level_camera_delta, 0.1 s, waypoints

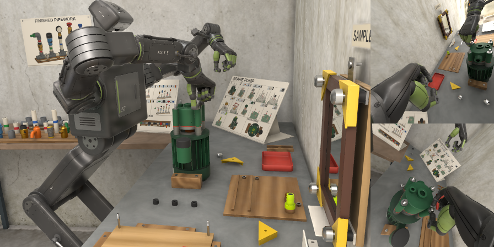R 32 232 1067, 2 100 4, 47 -4 88, 8, tips 13 30 107, 19 62 109, 6 45 63, -10 43 56, -22 42 51. L 144 150 1369, -9 97 -24, -57 15 81, 8, tips 18 -30 106, 18 -64 108, 6 -44 74, -10 -40 66, -22 -39 60. Base. Camera 487, -1 25 97, 100 5 0

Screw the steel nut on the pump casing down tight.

R500499500500499500502t500499500i500501500m500500501r500500501l500500500 L499500500500500500501t500500500i500500500m500500500r500500500l500500500 B500500500
